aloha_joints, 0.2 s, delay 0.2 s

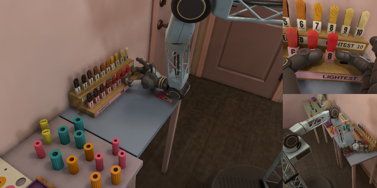R joints -3 85 -20 103 20 -86 106, 802 -250 865, 93 -36 -7, -36 -93 10, 26, tips 0 -27 157, 30 95 176, 0 22 161, -30 95 177. Torso joints 679. Camera 582 703 1464, 13 -79 -60, -98 -19 5
[-0.049, 1.490, -0.352, 1.792, 0.342, -1.501, 1.851, 0.17, 0.000, -0.027, 0.157, 0.030, 0.095, 0.176, 0.000, 0.022, 0.161, -0.030, 0.095, 0.177, 0.679]

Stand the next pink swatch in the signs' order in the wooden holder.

[-0.073, 1.348, -0.354, 2.000, 0.240, -1.357, 1.892, 0.16, 0.000, -0.025, 0.158, 0.030, 0.112, 0.166, 0.000, 0.022, 0.161, -0.030, 0.113, 0.166, 0.676]
